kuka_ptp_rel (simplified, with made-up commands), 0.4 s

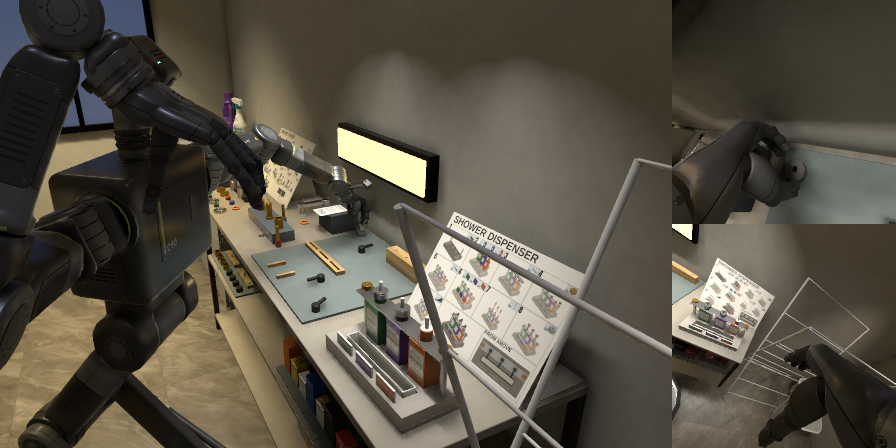R joints 110 67 -41 102 -75 115 -162, 321 -341 549, 0 0 -100, 89 45 0, 96, tips 15 -12 123, 21 106 124, 4 106 125, -13 107 122, -28 104 102. L joints 69 88 -107 55 77 -28 69, 301 823 56, 14 -3 -99, -22 -98 0, 42, tips 16 -19 124, 23 -75 126, 6 -75 125, -10 -40 66, -21 -39 60. Torso joints 301. Base. Camera 596 -845 736, -21 90 -37, 98 22 -2

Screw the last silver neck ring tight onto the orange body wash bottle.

R: PTP_REL {A1 0.02, A2 -0.05, A3 -0.01, A4 0.01, A5 -0.01, A6 0.01, A7 0.05}
L: PTP_REL {A1 -0.01, A2 0.05, A3 0.08, A4 0.34, A5 -0.41, A6 -0.21, A7 0.72}
